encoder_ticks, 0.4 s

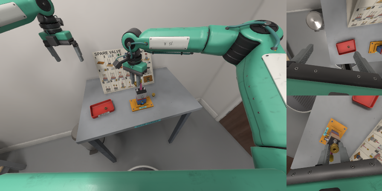R joints 110 13 -98 92 -71 86 -69, 548 35 202, 0 0 -100, 55 83 0, 24. L joints 124 50 -109 83 110 -100 31, 625 378 302, 0 0 -100, 0 -100 0, 110. Torso joints 587. Camera 136 0 529, 69 -1 -72, -1 -100 0
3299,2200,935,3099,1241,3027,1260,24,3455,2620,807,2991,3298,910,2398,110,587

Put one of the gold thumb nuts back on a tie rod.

3292,2205,935,3099,1233,3027,1224,18,3456,2621,807,2991,3298,910,2398,110,587
